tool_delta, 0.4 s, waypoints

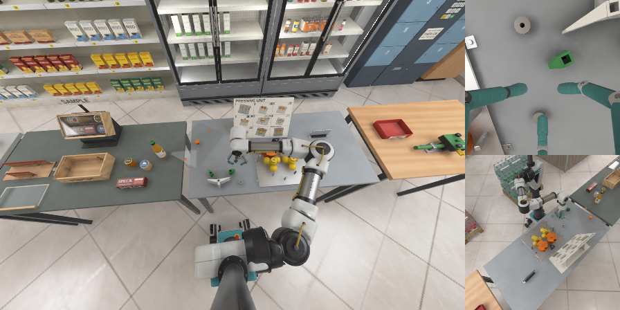R 28 911 455, 1 100 1, -79 0 61, 48, tips 0 -31 200, 26 15 200, -27 16 199. Base. Camera 1013, 0 87 48, 100 0 0

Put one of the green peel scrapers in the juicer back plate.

R562508522500502504501t500500500i500500500m500500500 B500500500
